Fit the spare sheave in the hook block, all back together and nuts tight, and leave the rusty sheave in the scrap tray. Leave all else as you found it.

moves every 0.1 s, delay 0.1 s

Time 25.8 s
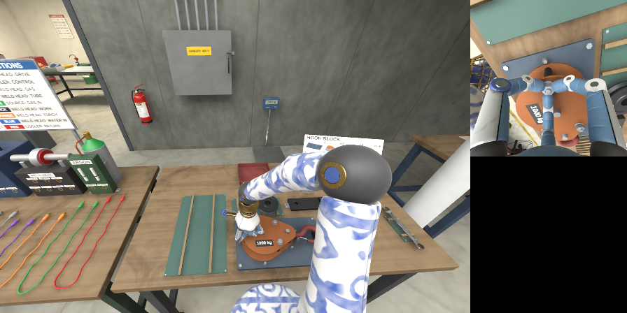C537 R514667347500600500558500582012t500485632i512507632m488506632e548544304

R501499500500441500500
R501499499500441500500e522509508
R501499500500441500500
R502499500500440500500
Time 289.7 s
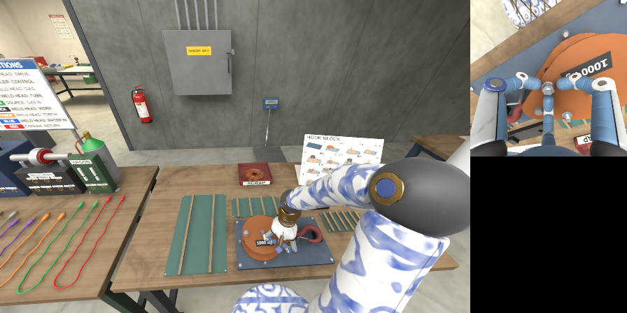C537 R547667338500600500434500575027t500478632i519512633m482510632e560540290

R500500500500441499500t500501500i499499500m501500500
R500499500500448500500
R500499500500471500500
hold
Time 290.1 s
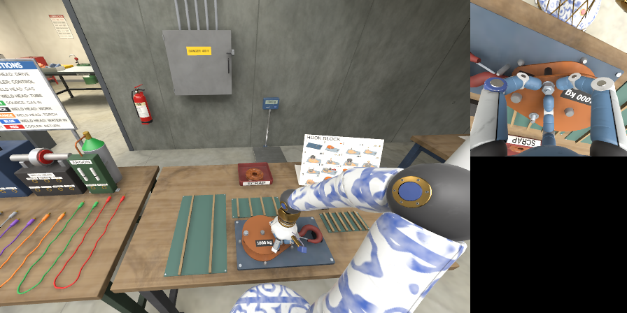C537 R546667338500600500400500501026t500479633i518511633m482511632e568542290

R500500500500499500500
R500500500
hold
R500500500500501500500t500503500i497498500m503498500
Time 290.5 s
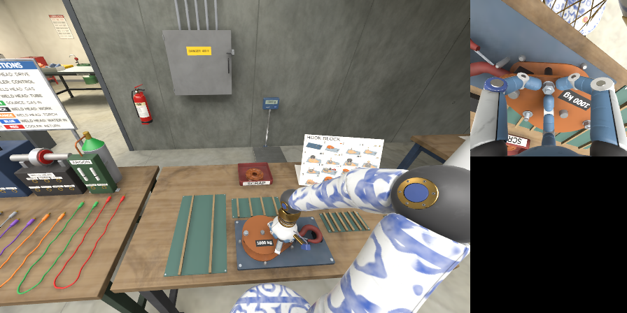C537 R546667338500600500400500492025t500479633i518511633m482510632e569542290

R500500500500503500500t500505500i496497500m504497500e503501500
R500500500500507500500i496497500
R500500500500516500500t500504500i496497500m504498500
R500500500500525500500t500504500i495498500m504498500
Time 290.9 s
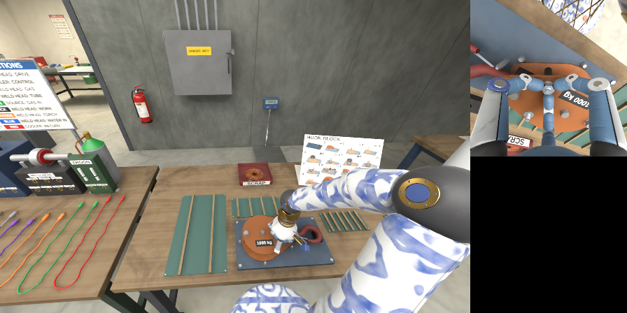C537 R546667338500600500400500497017t500483633i515508633m486508632e569543290

R500500500500531500500t500499500i498499500m504498500
R500500500500534500500t500504497i494497496m505497496
R500500500500535500500t500510492i487493489m512492489
R500500500500534500500t500516488i480491482m517487483
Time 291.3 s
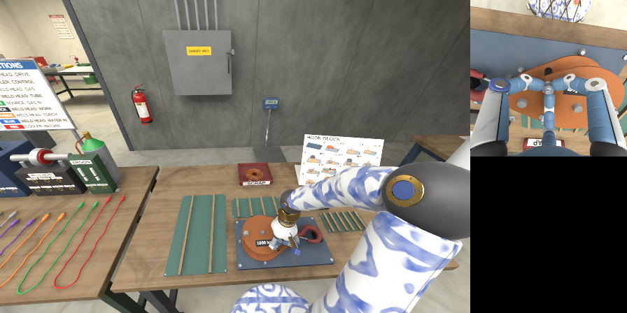C537 R546667338500600500408500540015t500483633i514506633m488509633e564541290

R500499500500535500500i478491482m518486483
R500499500500535500500i477493482m517484483
R500499500500535500500m516482483
R500499500500535501500i477496483m514480483
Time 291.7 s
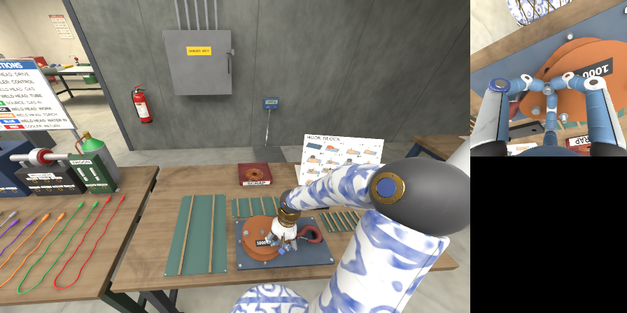C537 R546667338501600500440501580015t500484633i515502632m491513632e559539290

R500499500500535501500i477497483m514478483
R500499500500535500500
R501499500500535500500i477500484m512476482
R502499500500535500500i478502485m511475482
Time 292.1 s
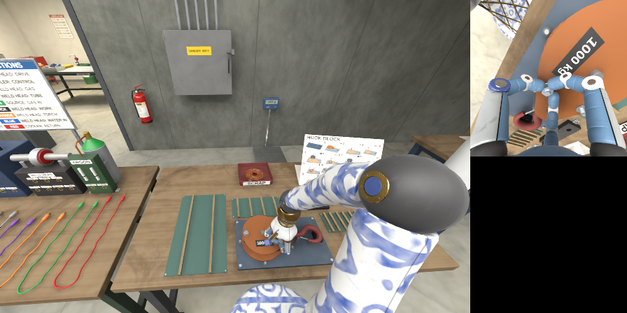C537 R546667338500600500488500599014t500484632i513499631m493515632e555539291

R502499500500535500500t500516488i478504485m509473482e497499499
R502498500500535500500
R503499499500535500500i482506489m506472482
R504498498500535500500i483507491m506471483
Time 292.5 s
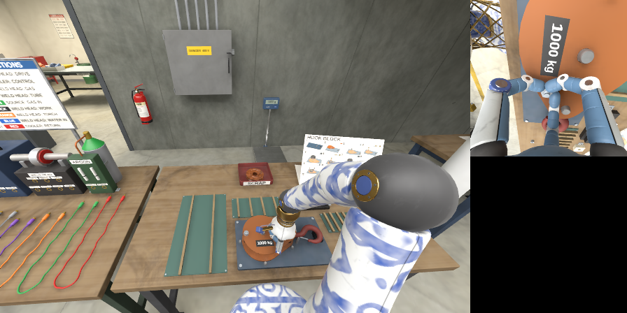C537 R546667338500600499539500592009t500486632i509498629m496514631e553538291

R504498498500535500500i484509492
R504498498501535500500t500516490i483498488m511480486
R504498497501535500500
R504499496500531500500t500516490i482497487m505485492
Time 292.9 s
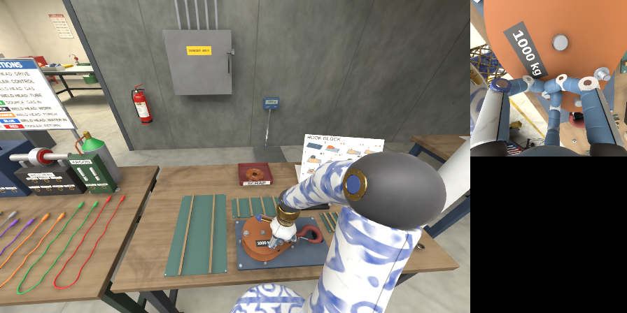C537 R546667339500600500580500560005t500488631i508497628m503510625e550538291

R503499497500518500500t500516489i480497486m505485491
R503499497500506500500t500516489m504485491
R503500497t500517488
Ri479497485m504484490
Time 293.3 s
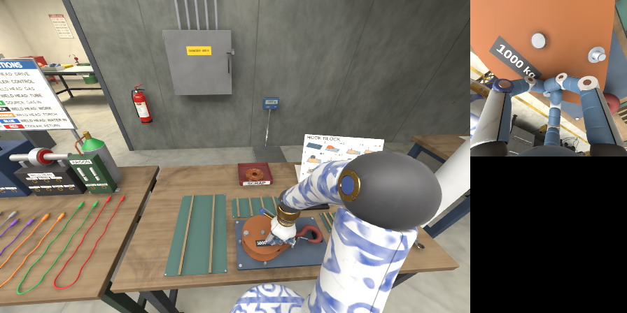C537 R546667339501600500594499535006t500489632i509496630m507509626e549538291

R501500499500500500500
Rm505484490
Rt500517487i478497484
hold
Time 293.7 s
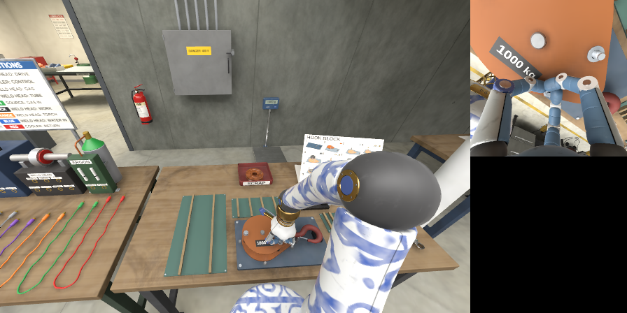C537 R546667339501600500594499534006t500489633i509496630m507510627e548538291

R500500500500500500500t500518487
hold
Rm505483489
R501500500m506483488
R500500500
Rt500517486
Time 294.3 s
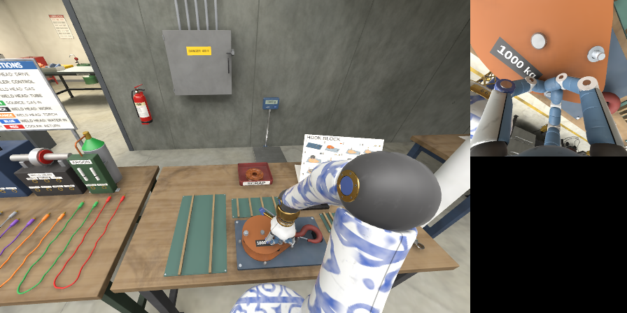C537 R546666339501600501594499534005t500490633i509496631m507510627e548537291

hold
Rt500516486i478497482m506482488
Rt500515487i480496483m507484488
R501500499500499500500t500507494i491499493m504494495
R503501498499496501500t500498500i502502500m501500500
R503501498499489501500t500496500i503503500m499501500
R503501498499482501500t500496500i503504500m498501500
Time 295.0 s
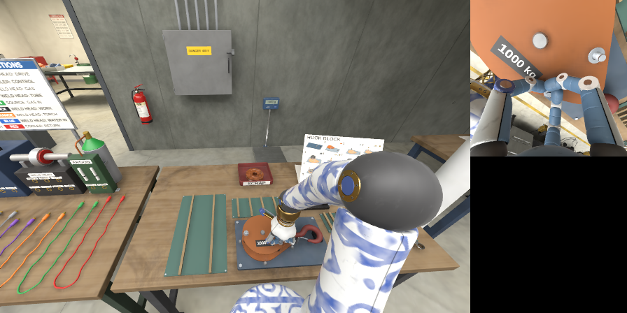C537 R546666339500600500592499538007t500489633i510496630m508511627e549537291

R502500497499469500500t500496501i503504501m497501501
R502500496499453500500t500496501i503503501m496501501
R502500495499444500500t500491500i506508501m486503502
R503500495500440500500t500488500i506510501m482502503
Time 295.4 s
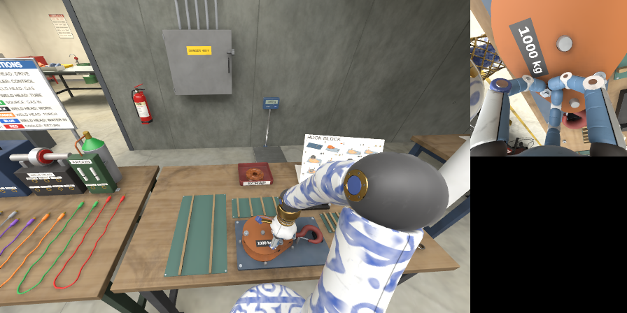C537 R546667339500600500560500580012t500485632i514501631m504512628e551538291

R502500498500439500500t500491500m482501505e514502499
R500501499500440500500t500499500i502505501m484498505
R500500500500441500500t500503500m492497502
R500500500500440500500t500504500m497497501
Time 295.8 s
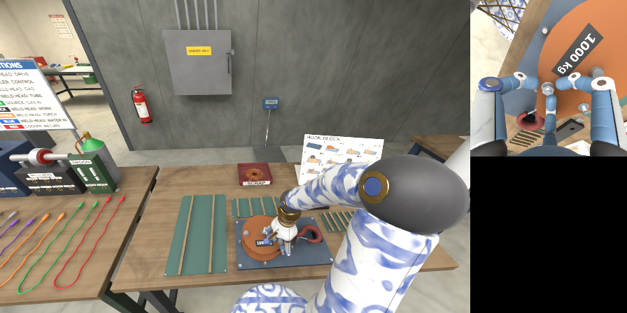C537 R546667338500600500475500597028t500476633i519510632m484513632e556539290

R500500500500441500500
R501500500500442500500i499500500e519505500
R501500500500441499500
R500500500500441499500t500501500
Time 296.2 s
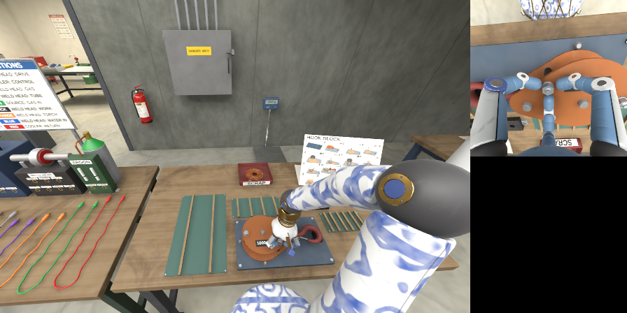C537 R547667338500600500409500542026t500479633i518511632m482511633e562540290

R499500500500456500500
R500500500500480500500
hold
hold
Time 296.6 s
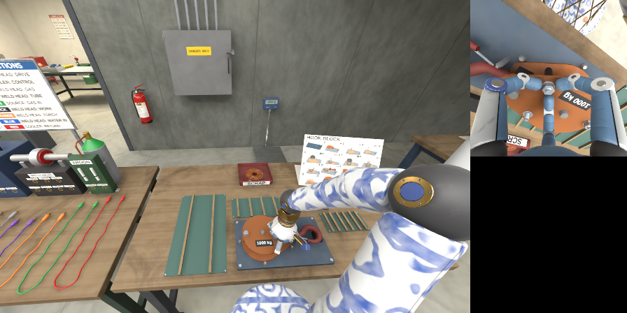C537 R546667338500600500400500491025t500480633i518511632m483510633e568542290

R500499500500503500500t500503500i498498501m503498500
R500499500500506500500t500505500i496497501m504497500
R500500500500515500500m504497500
R500500500500524500500t500504500i495497500m504497500
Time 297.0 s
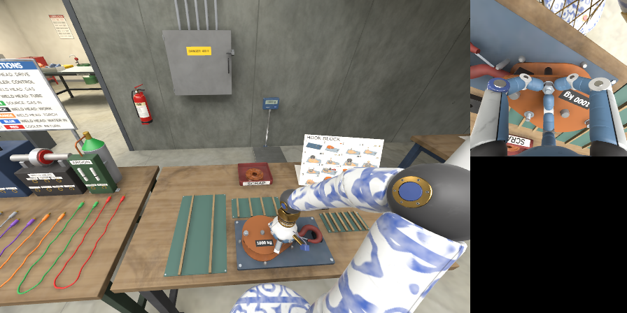C537 R546667338500600500400500499018t500483633i516509633m485509633e567542290

R500500500500530500500t500499500i495497500m505497500
R500500500500533500500i497499499m501500499e492498499
R500500500500535500500t500506496i492496494m507495494
R500500500500535500500t500513492i485493487m514490487
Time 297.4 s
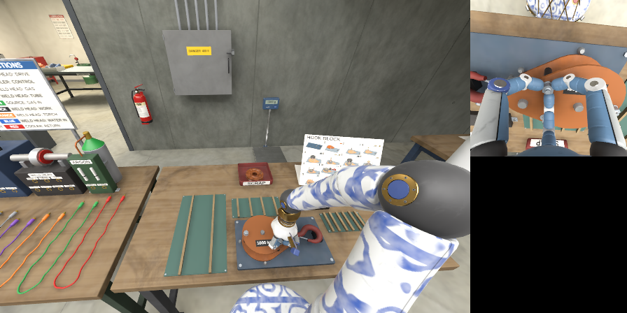C537 R546667338500600500410501543015t500483633i513506633m487509633e564540290

R500500500500535500500t500517489i479491482m519486482
R500499500500535501500t500515490i480493484m517486484
R500499500500535501500t500512491i482497487m513485487
R500499500500535500500t500514490i480497486m514482485
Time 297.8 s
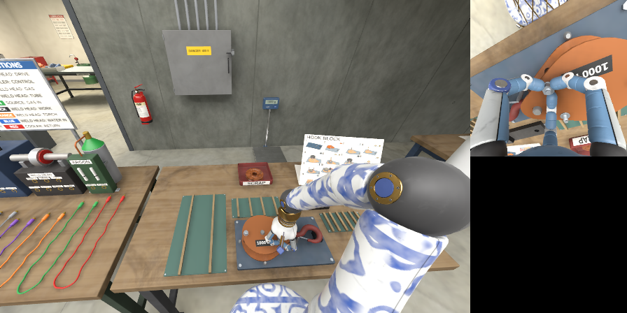C537 R546667338500600500443500582015t500484633i514503632m490513632e559539290

R500499500500535500500t500515489i478497484m514479483
R500499500500535500500t500516488i478496484m514478482
R501499500500535500500i478498484m513476482
R501499500500535500500i478500485m513475481
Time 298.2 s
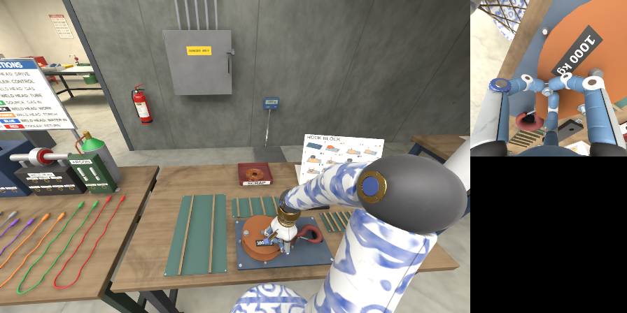C537 R546667338500600499491501600014t500484633i513500632m492515632e555538290

R502499500500536500500i478502485m511474481
R502499500500536500500t500516488i481503488m509473482
R503499500501535500500t500516487i481505489m507472482
R504498499501534500500
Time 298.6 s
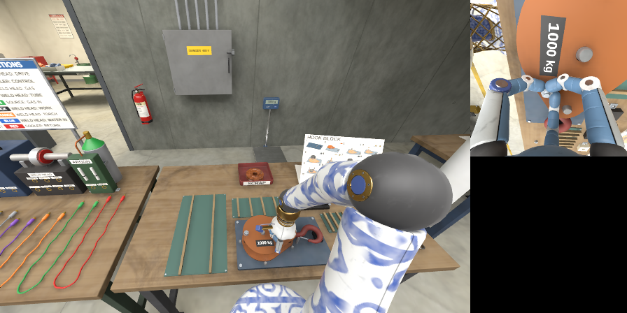C537 R546667339500600499543501590009t500486632i509498629m496514630e552538291

R504498498500535500500i483508491m505471483
R503498498500536500500t501518488i481508491m506470483
R503497498500535500500t500516490i483498487m510481486
R504499496500532500500t500515490i482497487m506484492e499498498
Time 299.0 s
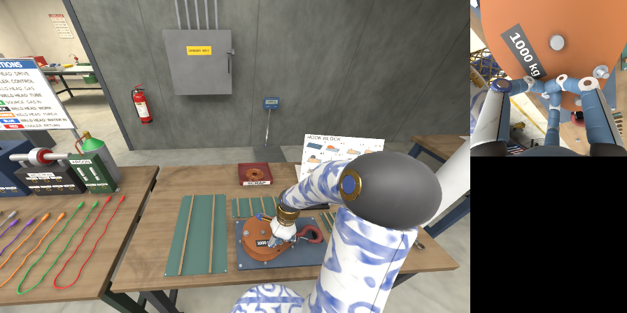C537 R546667339500600499582500557005t500489631i508497629m504510625e549538291

R504499496500521500500t500516489i481497486m506484491
Ri480497485
Ri479498485
Rt500517488m505484490
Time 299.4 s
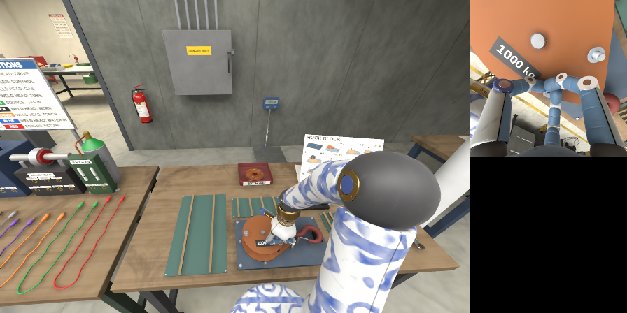C537 R546667339501600500594500535006t500489632i509496630m506509626e549538291

R501500499500500500500i478497484
hold
Rt500518487m506484489
hold
R501500500500500500500i478497482
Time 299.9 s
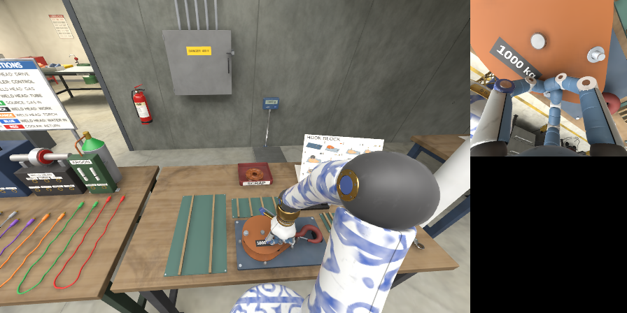C537 R546667339501600500594499534005t500490633i509496631m507510627e548538291

R501500500t500518487m506483488
Ri477496481
Rt500517486i478497481
Rt500515487i479496481m507484488
Rt500507494i491499492m504494495
Rt500497500i502503500m499500500
Rt500496500i503504500m499501500
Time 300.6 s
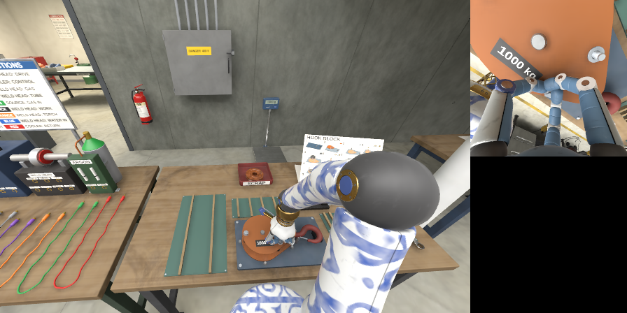C537 R546667339501600500594499533005t500491633i509495632m507510627e548538291

Rt500495500i504505500m498501500
Rt500495500i504505500m497501500
Rt500495500i504504500m496501500
Rt500489501i507509501m485503503
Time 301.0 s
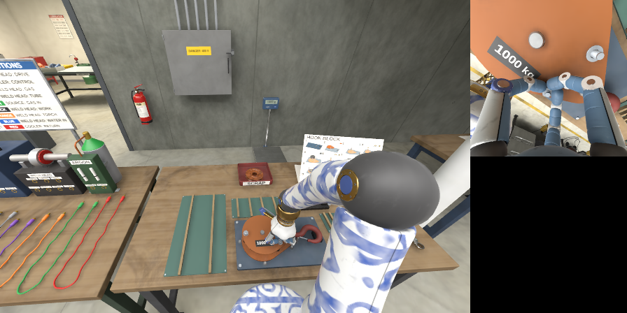C537 R546667339501600500594499534010t500487632i513500631m505512627e548538291

Rt500485501i508511501m475502505
Rt500484501i506509501m473503506
Rt500494501i502505501m476501506
Rt500503500m484498503
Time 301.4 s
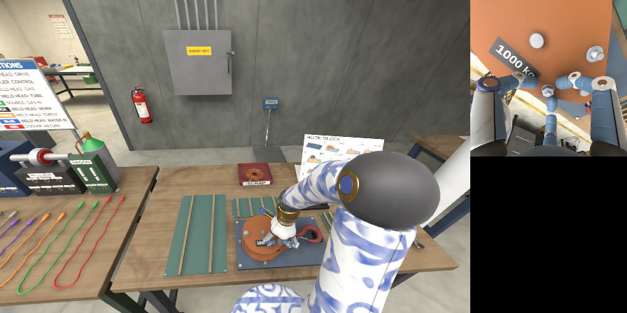C537 R546667339501600500594499534033t500472633i520510632m482515631e548538291

Rt500506500m500497501
Ri499500500m507496500
hold
Rt500501500
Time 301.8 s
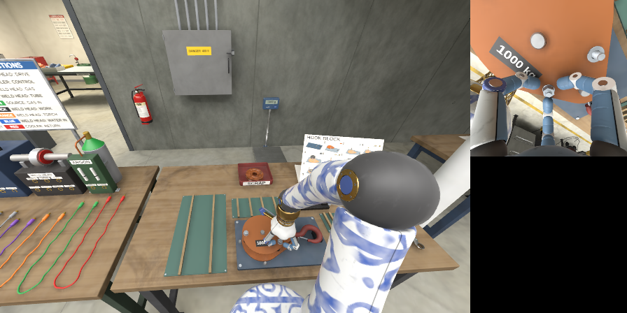C537 R546667339501600500594499534031t500477633i520511633m478512633e548538291

Rt500501500i499499500
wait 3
R501500499
R502499497500499501500
R502495498
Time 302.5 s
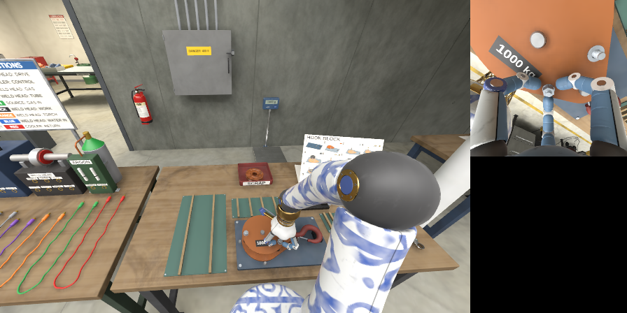C537 R546667339501600500594499534027t500478633i519511633m481511633e548538291

R501491499m501500500
R500487500
R500485500
R500487500
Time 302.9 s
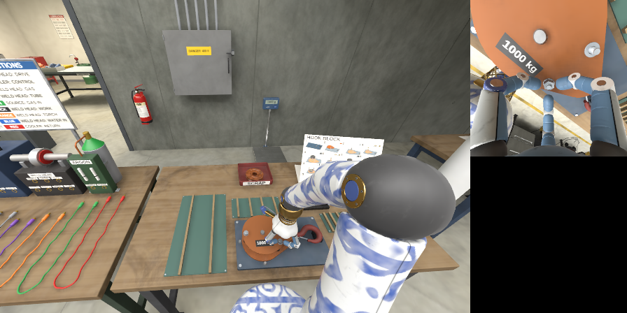C537 R546662338500600500594500535027t500478633i519511633m481511633e548536288

R500491500
R500495500
hold
hold
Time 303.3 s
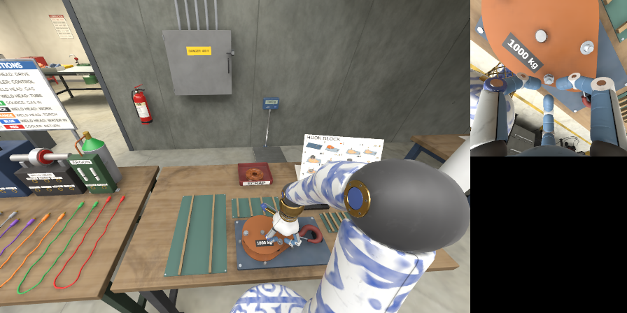C537 R546659338500600500594500535027t500478633i519511633m482510633e546535284

hold
R508500500
R517500500500499500500
R530500500500498500500
R541499499500497500500
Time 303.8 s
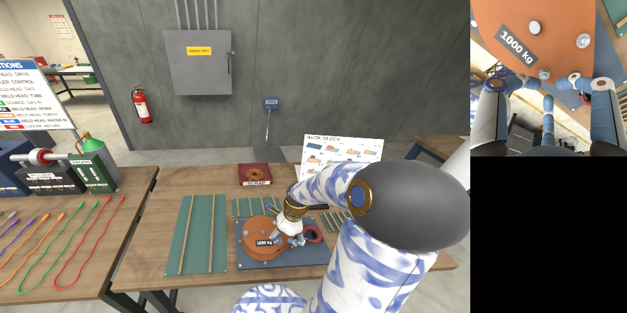C537 R551659338500600500593500536027t500478633i519511633m482510633e547535284

R549499499500497500500
R555499500500497499500
R556499500500497499500
R556499500500497499500
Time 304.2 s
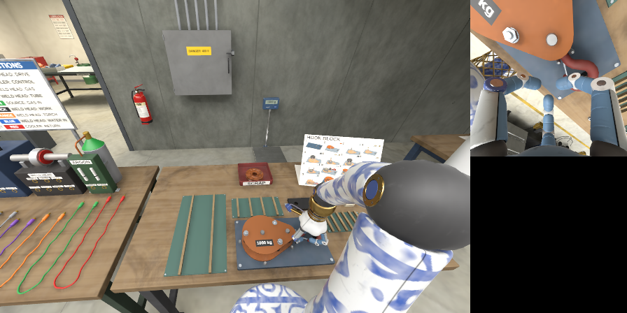C537 R573659338499600500592501540027t500478633i519511633m482510633e553536285

R556499499500497499500
R556499500500496499500
R556499500500496499500e528510504
R556499500500497499500e529512503
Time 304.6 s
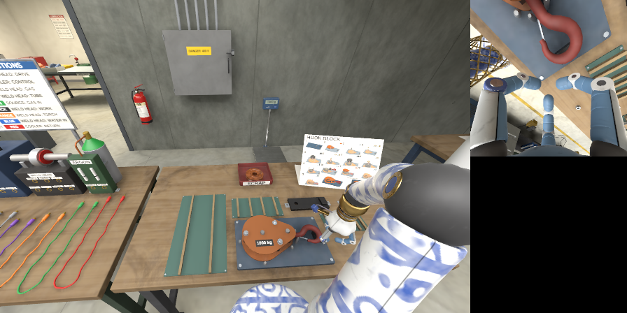C537 R597658338499600500589501545027t500478633i519511633m482510633e563539287

R556499499500497499500e528513503
R556499499500497499500
R556499500501497499500
R555500500501496499500
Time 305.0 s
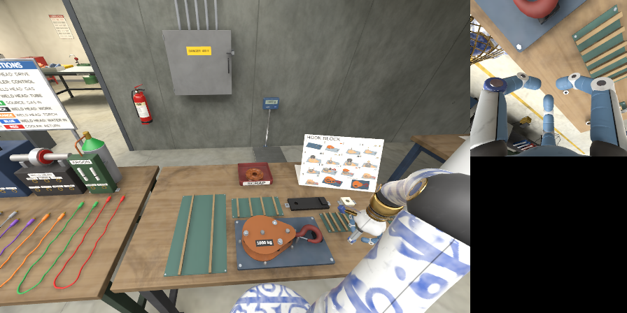C537 R621658337499600499587501549027t500478633i519511633m482510633e576545289

R553505500500496499500
R549512500500497499500
R537523500501497499500
R523532500501497499500
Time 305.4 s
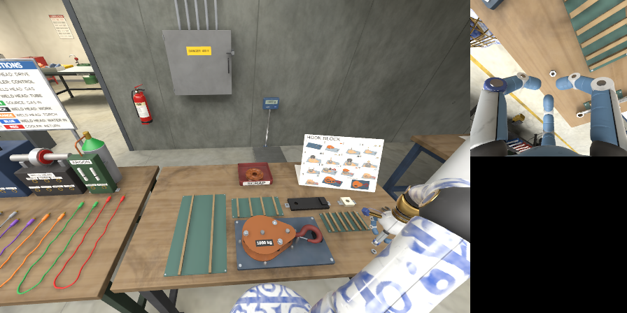C537 R643662337499600499584501554027t500478633i519511633m482510633e589555292

R511529501
R503520501500499499500
R499509500
R499503500
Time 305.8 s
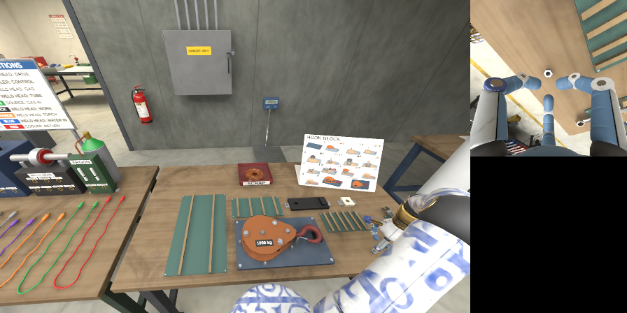C537 R647672337499600499583501556027t500478633i519511633m482510633e596562294

hold
hold
R500505500
R500511499
R500519499
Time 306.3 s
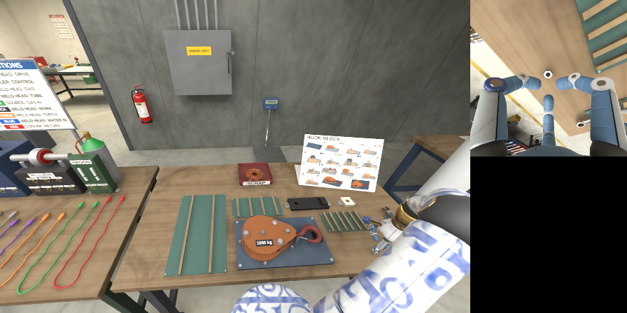C537 R647673337500600500583500556027t500478633i519511633m482510633e596563295

R501523499
R501522499
R500517499e507508500
R500512500
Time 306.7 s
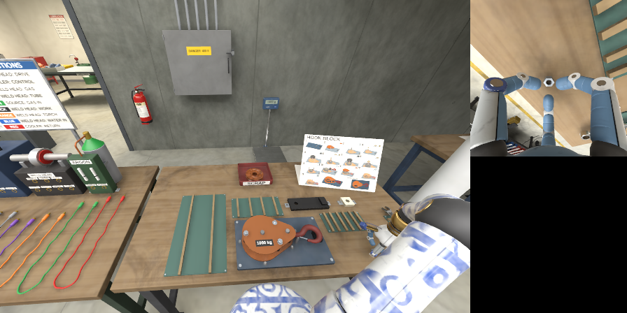C537 R647682336500600499583501556027t500478633i519511633m482510633e599567296

R500509500
R500505500
hold
hold
